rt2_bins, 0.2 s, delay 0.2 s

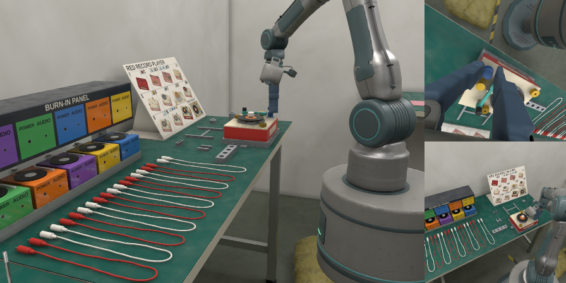R 351 -315 98, -3 12 -99, -17 98 12, 23. Base. Camera 205 1051 382, 26 -92 -29, -96 -27 -1

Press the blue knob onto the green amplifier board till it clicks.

0 119 124 146 128 129 128 79 128 128 128
